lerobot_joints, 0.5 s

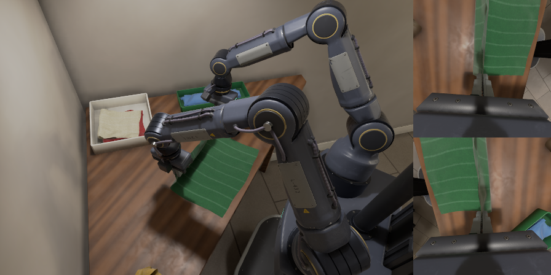R joints -11 43 -7 86 -8 58 -77, 515 -141 97, -8 13 -99, 100 -2 -9, 2. L joints -35 52 -46 85 25 62 -101, 515 130 103, -9 -13 -99, -100 1 9, 2. Torso joints 461. Base. Camera 225 520 889, 28 -55 -78, -87 -50 4
{"right_j1.pos": -11.4, "right_j2.pos": 43.3, "right_j3.pos": -7.5, "right_j4.pos": 85.7, "right_j5.pos": -8.4, "right_j6.pos": 57.6, "right_j7.pos": -77.4, "right_grip.pos": 2, "left_j1.pos": -35.5, "left_j2.pos": 51.9, "left_j3.pos": -45.5, "left_j4.pos": 85.0, "left_j5.pos": 24.9, "left_j6.pos": 61.8, "left_j7.pos": -101.5, "left_grip.pos": 2, "t1.pos": 460.9, "forward.pos": 0.0, "left.pos": 0.0, "turn_left.pos": 0.0}

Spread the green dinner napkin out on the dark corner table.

{"right_j1.pos": -22.2, "right_j2.pos": 30.9, "right_j3.pos": -15.1, "right_j4.pos": 113.3, "right_j5.pos": -20.0, "right_j6.pos": 28.1, "right_j7.pos": -66.3, "right_grip.pos": 3, "left_j1.pos": -48.7, "left_j2.pos": 39.6, "left_j3.pos": -48.8, "left_j4.pos": 112.9, "left_j5.pos": 24.2, "left_j6.pos": 30.6, "left_j7.pos": -104.9, "left_grip.pos": 3, "t1.pos": 460.6, "forward.pos": 0.2, "left.pos": 0.0, "turn_left.pos": 0.0}
